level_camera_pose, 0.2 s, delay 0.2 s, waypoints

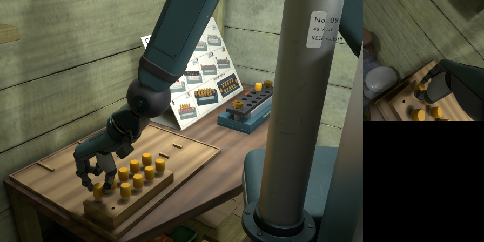R -165 443 597, 0 100 0, -95 0 32, 8, tips 15 30 124, 16 62 125, 7 43 71. Base. Camera 515, 0 44 90, 100 -1 0
R459611399500600500405500532008t500500500i500500500m500500500 B500500500

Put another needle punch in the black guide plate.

R459598402500600500405500532000t501512497i502487496m500500496 B500500499
